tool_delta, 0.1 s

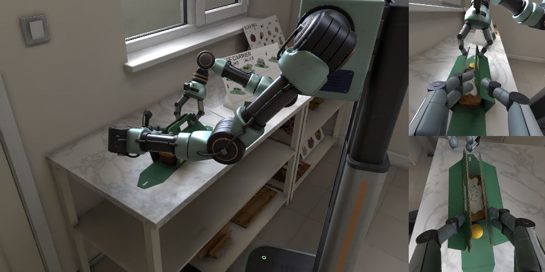R -67 623 1172, -33 84 -42, -85 -7 53, 43, tips 0 -30 146, 12 27 147, -12 34 147. L -130 601 1027, 45 38 81, 88 -2 -48, 14, tips 0 17 145, 12 -15 146, -12 -13 146. Base. Camera 748, 0 51 86, 100 -1 0

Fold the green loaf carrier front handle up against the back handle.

R499499503498500500494t500505498i500497499m500493499 L491499480504495491513t500506500i500492500m500492500 B500500500
